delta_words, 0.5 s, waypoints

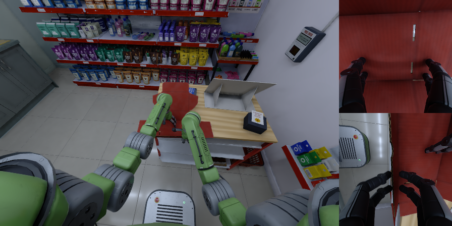R 106 710 361, 1 98 18, 3 -18 98, 15, tips 18 -15 147, 18 16 147, -18 16 147, -18 -16 147. L -29 751 494, 0 100 1, -100 0 9, 126, tips 19 74 146, 18 -74 147, -18 -74 146, -18 74 146. Base. Head 5 52. Camera 1626, 0 78 62, 100 0 0

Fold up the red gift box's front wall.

R down 1 away 1 tipaway 0 close 15t500508500i500491500m500491500r500509500 L left 1 down 7 near 2 tipaway 0 close 9t500497502i500503501m500505502r500498501
